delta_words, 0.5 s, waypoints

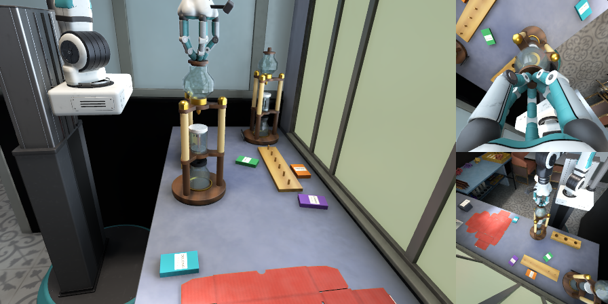R -81 76 784, 0 100 0, -100 0 -4, 12, tips 0 -13 147, 13 -4 147, 8 11 147, -8 11 147, -13 -5 146. Base. Camera 531, 2 43 90, 100 -4 0

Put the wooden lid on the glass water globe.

R down 10 ccw 1 close 12t500506497i492503496m495493496r505494496l507502496 B500499500
